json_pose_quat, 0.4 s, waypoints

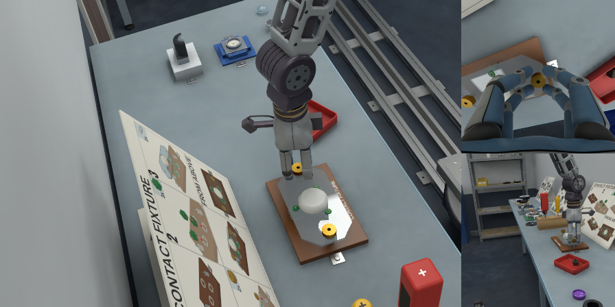R 732 133 51, -1 0 -100, -32 -95 0, 14, tips 19 -15 146, 18 15 147, -18 15 147, -18 -15 147. Base. Camera 940 869 924, -8 -68 -72, -95 28 -16
{"arm": {"position": [0.732, 0.133, 0.051], "rotation": [0.001, -0.987, 0.162, 0.003], "gripper": 0.014, "thumb": [0.019, -0.015, 0.146], "index": [0.018, 0.015, 0.147], "middle": [-0.018, 0.015, 0.147], "ring": [-0.018, -0.015, 0.147]}, "base": [0.000, 0.000, 0.000]}

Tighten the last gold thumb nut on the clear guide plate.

{"arm": {"rotation": [0.001, -0.946, -0.323, 0.000], "ring": [-0.018, -0.015, 0.146]}}
